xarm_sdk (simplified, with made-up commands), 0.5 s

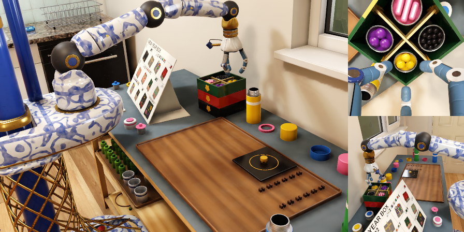R 719 -26 184, 4 0 -100, 94 33 4, 52, tips 0 -34 147, 29 17 147, -29 17 147. Base. Camera -187 -1277 725, 40 81 -43, 88 -47 -8
arm.set_servo_cartesian([718.7, -25.9, 184.0, 177.8, 1.0, 109.2])
arm.set_gripper_position(308)
arm.move_thumb(0.0, -33.6, 146.7)
arm.move_index(29.2, 16.9, 146.5)
arm.move_middle(-29.4, 17.1, 146.7)
base.move(0.0, 0.0, 0.0)

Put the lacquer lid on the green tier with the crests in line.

arm.set_servo_cartesian([719.0, -26.1, 188.8, 177.9, 0.9, 109.2])
arm.set_gripper_position(310)
arm.move_thumb(0.0, -33.7, 146.7)
arm.move_index(29.7, 17.4, 146.4)
arm.move_middle(-29.5, 17.2, 146.6)
base.move(0.0, -1.4, 0.0)
